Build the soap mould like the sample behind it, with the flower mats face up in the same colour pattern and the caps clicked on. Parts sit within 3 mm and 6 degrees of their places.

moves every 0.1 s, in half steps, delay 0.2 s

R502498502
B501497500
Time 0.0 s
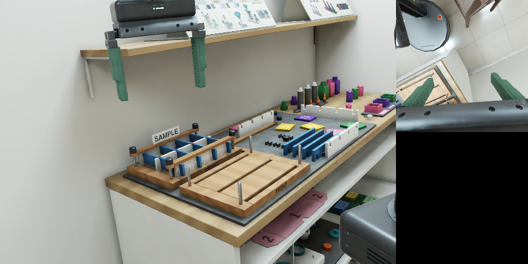C517 R486526379500600500408500460110e575440378

R502500500 B505489500
B510478500
B514467501
B518459501
B521452501
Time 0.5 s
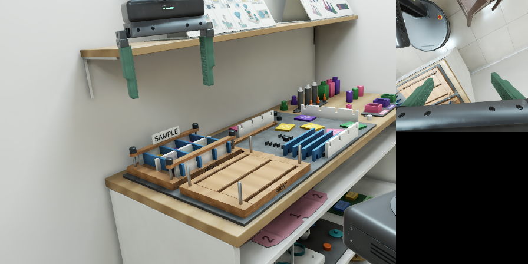C517 R492526386500600500408500460110e582440386

B524446501
B525442501
B525442501
B525443501
B524445501
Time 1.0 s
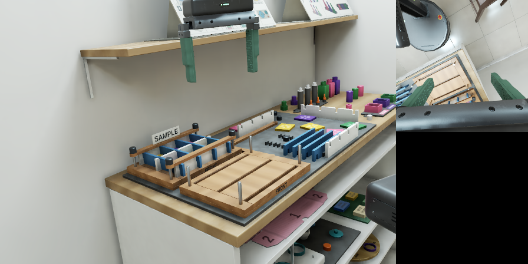C517 R515525410500600500408500460110e603440409

B522450501
B519457501
B515465501
B511474500
B507485500
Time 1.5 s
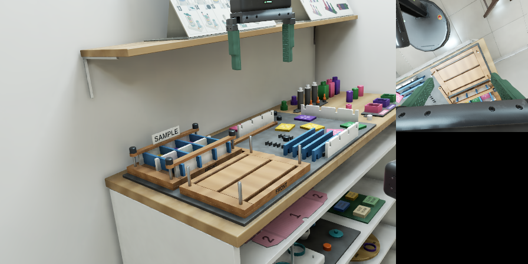C517 R534525431500600500409500460110e622440430

hold
hold
hold
hold
hold
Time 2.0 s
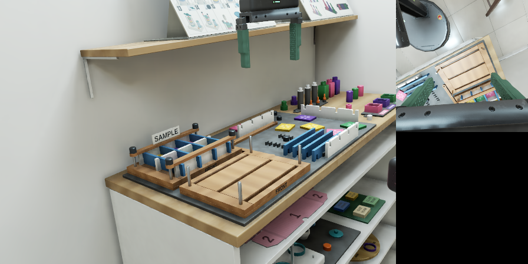C517 R536526433500600500409500460110e625440433

R504500502
R502508502e500508500
R502520500e500522500
R502532500e500536500
R502542502e500542500
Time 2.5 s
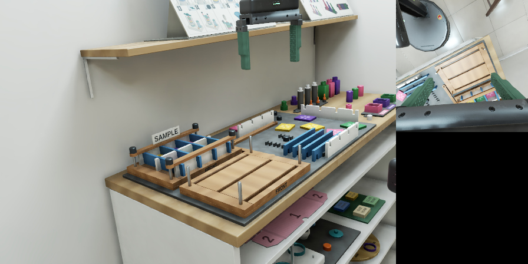C517 R537528433500600500409500460110e625442433

R502550502e496542500
R502546502e498540500
R502540500e500540500
R502540500e500540500
R502538500e500540500
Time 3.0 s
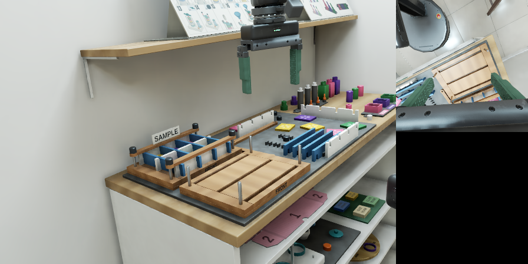C517 R537541433500600500409500460110e625454433

R502536502e500540500
R502536502e500540500
R502540500e500540500
R502540500e500540500
R502538502e500540500
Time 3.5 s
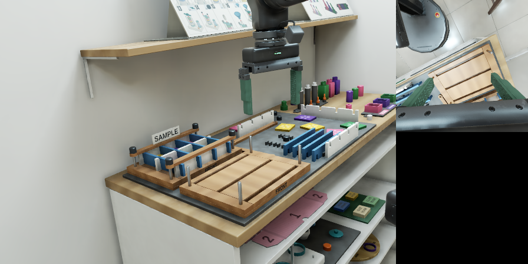C517 R537552433500600500409500460110e625465433

R502538502e500540500
R502536500e500540500
R502530500e502540500
R502516502e502530500
R502504502
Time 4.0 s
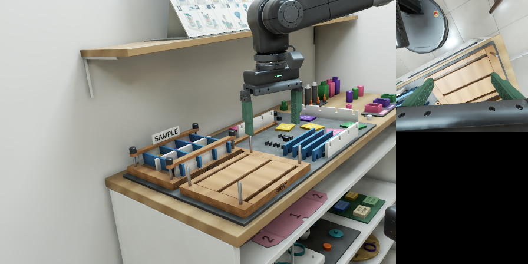C517 R537562433500600500409500460110e625476433

hold
hold
hold
hold
R509500511
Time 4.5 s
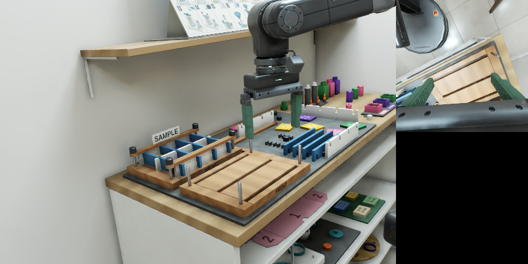C517 R537563433500600500409500460110e625477433

R518500525500498500460
R534502549500496500460
R547502570500494500460
R556502583500494500500
R559504589500492500460
R561504589500492500460
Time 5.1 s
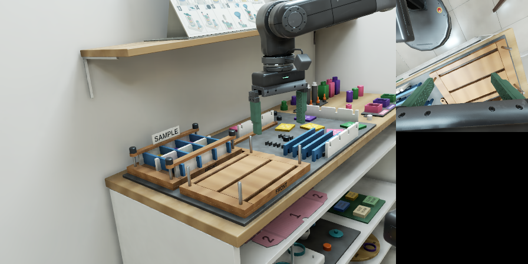C517 R545563446500600500410500456095e634476437

R561502589502492500462
R561504591502492500500
R561506591502494498500
R561504591502494498500
R561504591500492500500
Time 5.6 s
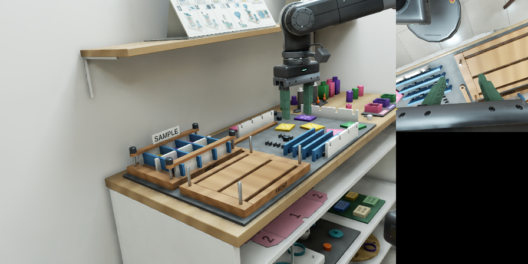C517 R562565470500600499413499450040e643475439

R561506591500492500500
R561506591502492500500
R559506591502492498500
R559506591502492498500
R561508591502494498500
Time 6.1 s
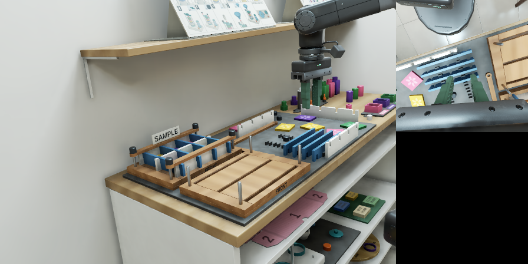C517 R578566495499600499417499444032e644475440

R561508591502494500500
R559510591502492500500
R559510591502492498500
R559512591500492498500
R559514591500492500500
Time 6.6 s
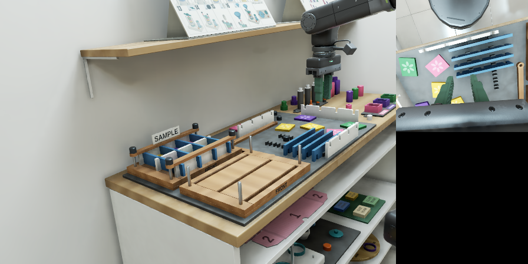C517 R595569520499600500421499438032e639476448

R559516591502492500500
R561516589502494498500
R559520589502494498500
R557526589502492498500
R556532585500492498500
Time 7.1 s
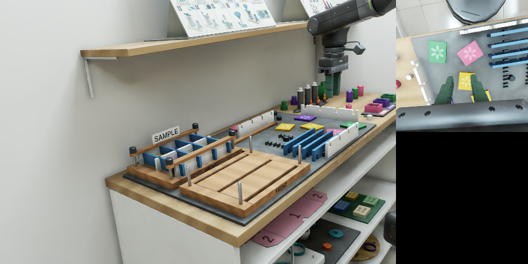C517 R611573545500600499426499433032e635479465

R552536576500494500500
R541534561502496500500
R531530545502496500500
R518522525
R509514511
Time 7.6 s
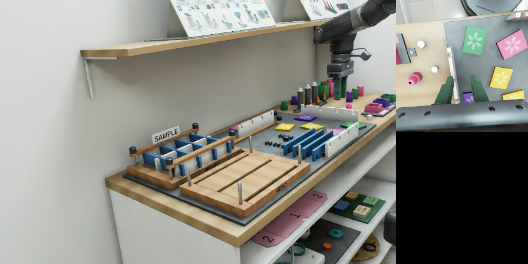C517 R625582566500600499430499428032e635486483

R502506502
hold
hold
hold
hold
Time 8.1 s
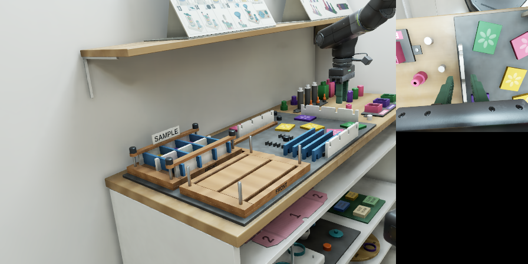C517 R627585568500600500431500428032e635487485

hold
R498498496
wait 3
R500508498
R500518498
R498528498
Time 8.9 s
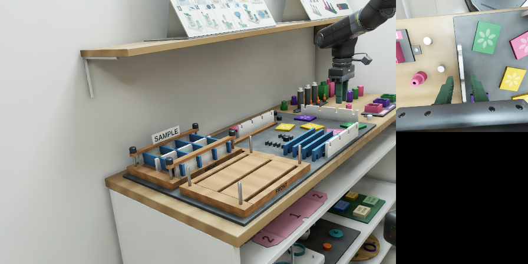C517 R627585568500600500431500428032e635487485

R498536498
R500534498
R500526498
R500516498
R500510498
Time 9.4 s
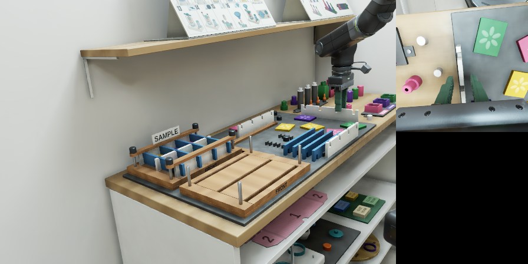C517 R626594568500600499431499428032e633489489

hold
hold
R500498498500500500468
hold
hold
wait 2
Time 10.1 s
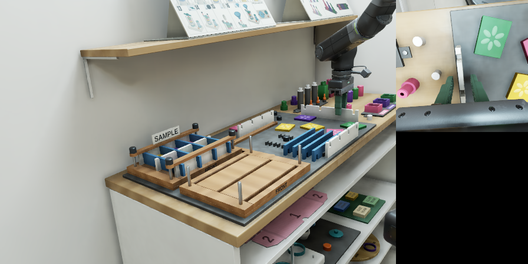C517 R626596568500600500431499428032e633489489

hold
R500498498
R500488498
R496476494500498500500
R485468483502492500500
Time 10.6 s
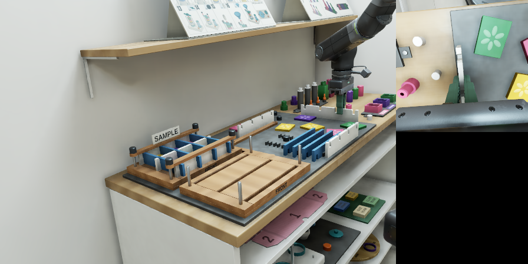C517 R626596568500600499431499428007e633489489

R472466468502486500500
R458462451500480500500
R445460437500474500500
R437460429500470500500
R434464425500468500500
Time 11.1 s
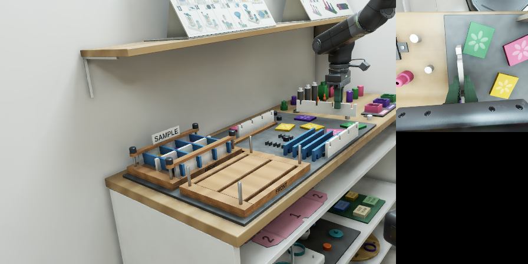C517 R619587560500600500440500420007e632484477

R432468422500468502500
R432470422498468502500
R432474422498468500500
R430478422500468500500
R430478422500466502500
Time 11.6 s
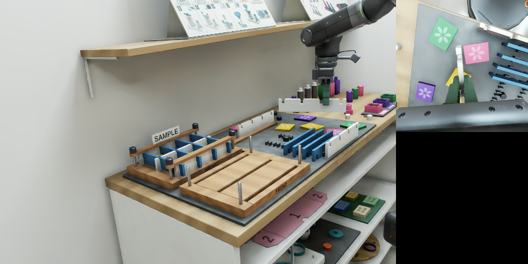C517 R600578539500600500468500405007e632479461

R430480420500466502500
R430484420500466502500
R430488422498466500500
R430490422498466500500
R428494422500466502500
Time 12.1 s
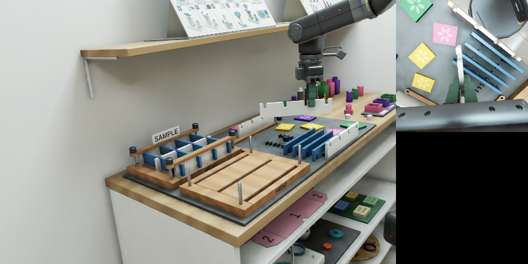C517 R580573517500600501500501400007e633477450

R428500420500466502500
R430504420498466502500
R430510422498466502500
R430516424500468502500
R430524424500468500500
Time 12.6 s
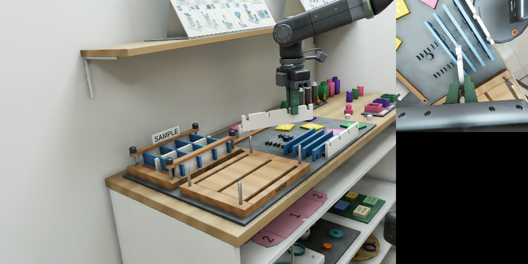C517 R561573495500600500532500405007e629477446

R432530424498468500500
R433534429498468502500
R437534433500470502500
R447532440500474502500
R456528450498480502500
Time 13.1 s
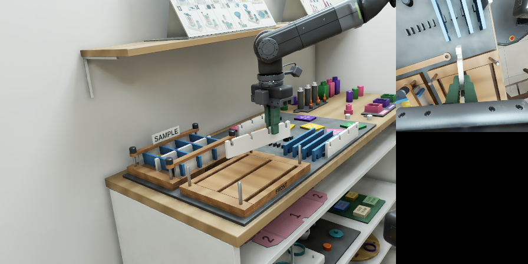C517 R542581474500600500560500420007e616480443

R469520465498484502500
R480516476500490500500
R491514489500494500500
R498512498
R502506500
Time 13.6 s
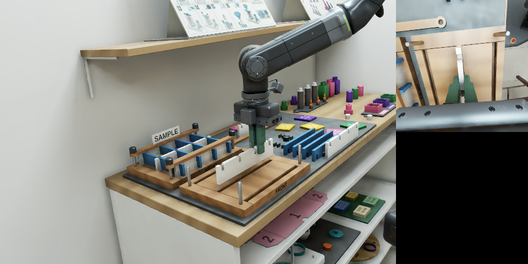C517 R532587463500600500572500430007e608483441

hold
hold
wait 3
R504498502
hold
hold
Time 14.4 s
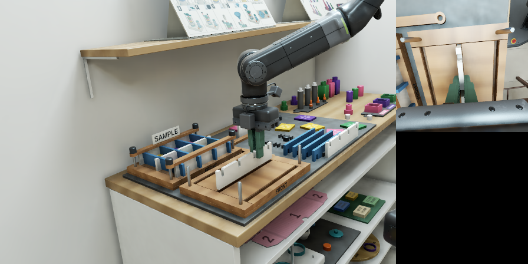C517 R532589463500600500572500431007e608483441

R502500502
hold
R502498500
hold
hold
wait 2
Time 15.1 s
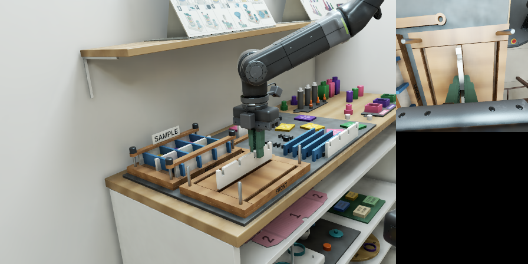C517 R532589464500600500572500431007e608483441

R502502500
R502504500
R502506500
R502508500
R502510500
R502512500
R502512500
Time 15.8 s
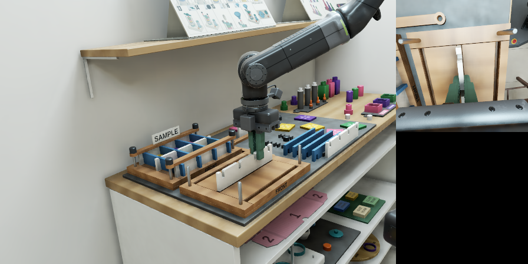C517 R532591464500600500572500431007e607483441

R502510500
R502506500
hold
hold
R502500500500500500517
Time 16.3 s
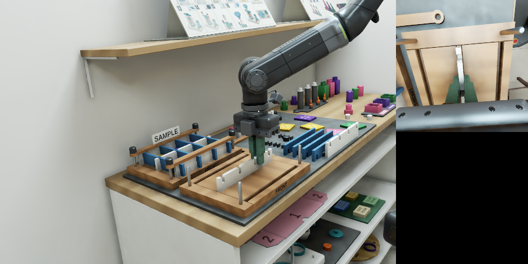C517 R532593464500600500572500431007e606484441

hold
hold
hold
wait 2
R502490500
R502478500
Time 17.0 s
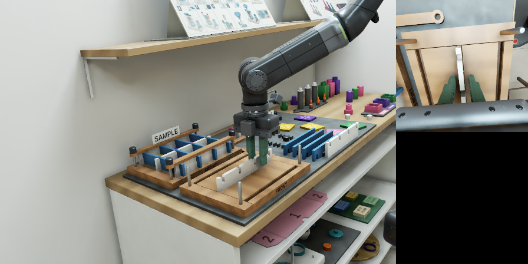C517 R532594464500600500572500431024e606484441

R504466506500502500500
R509460515500506500500
R520458532500514500540
R532458553500520500540
R543462572500526500540
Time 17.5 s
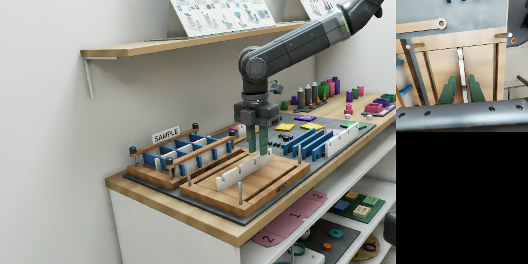C517 R534585467500600500568500427024e611482442

R547470586500532500540
R551482592500536500533
R555492595500536500500
R555498595500536500500
R555502595502536500500
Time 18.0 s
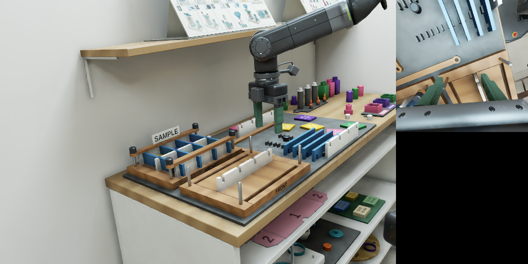C517 R547578491500600499543499410072e619480448

R555508595502536498500
R555510595500536498500
R553512594500536500500
R553514592502536500500
R553516592502536500500
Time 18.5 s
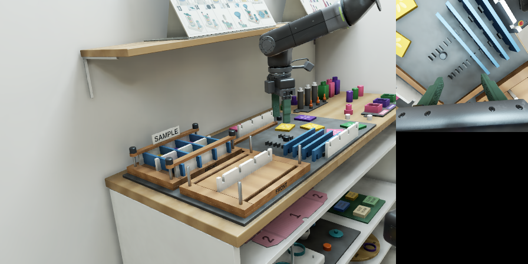C517 R561580517500600499509499400072e619481458

R553516592502536500500
R553518592502536498500
R553518592502536498500
R553520592500536500500
R553520592500536500500
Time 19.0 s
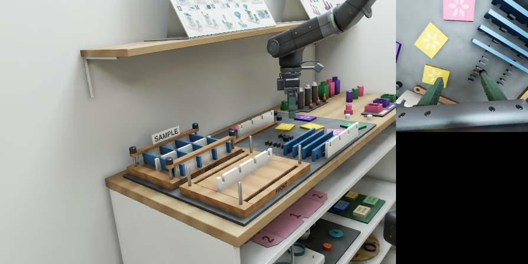C517 R576585543500600500474500403072e618485472

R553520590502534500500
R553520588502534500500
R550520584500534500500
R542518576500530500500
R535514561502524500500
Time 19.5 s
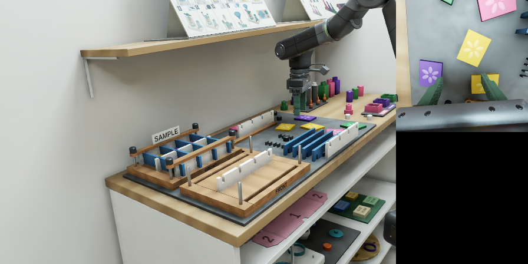C517 R590592569500600499444499417072e618493490

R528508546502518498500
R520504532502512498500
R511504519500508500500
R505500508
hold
